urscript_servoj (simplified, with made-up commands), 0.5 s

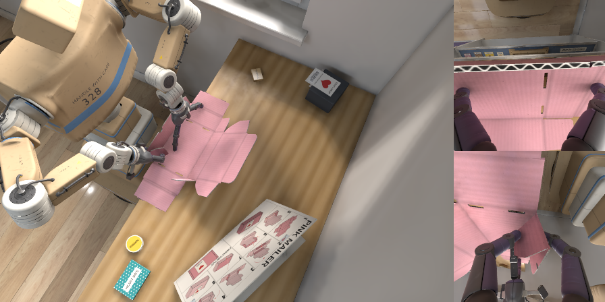R joints 117 36 -117 129 -40 0 0, 347 -107 35, 13 47 -87, -99 2 -14, 29, tips 0 -22 146, 0 23 147. L joints 114 -4 -114 98 -64 6 101, 393 49 -4, 20 -1 -98, 1 100 -1, 126, tips 0 101 126, 0 -103 128. Torso joints 417. Base. Camera 755 -367 1152, -15 32 -93, 89 45 1
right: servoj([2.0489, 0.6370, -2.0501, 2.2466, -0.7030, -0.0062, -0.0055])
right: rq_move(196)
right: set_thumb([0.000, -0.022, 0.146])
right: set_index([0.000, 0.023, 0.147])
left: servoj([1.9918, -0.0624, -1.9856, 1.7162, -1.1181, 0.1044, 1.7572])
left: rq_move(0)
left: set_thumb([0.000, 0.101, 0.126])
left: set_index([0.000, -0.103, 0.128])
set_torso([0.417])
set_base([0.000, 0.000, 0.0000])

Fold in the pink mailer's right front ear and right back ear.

right: servoj([2.0494, 0.6413, -2.0459, 2.2841, -0.7071, -0.0298, 0.0180])
right: rq_move(252)
right: set_thumb([0.000, -0.011, 0.143])
right: set_index([0.000, 0.006, 0.142])
left: servoj([1.9797, -0.0699, -1.9956, 1.7078, -1.1161, 0.0974, 1.7600])
left: set_thumb([0.000, 0.096, 0.130])
left: set_index([0.000, -0.095, 0.134])
set_base([0.000, 0.000, 0.0001])
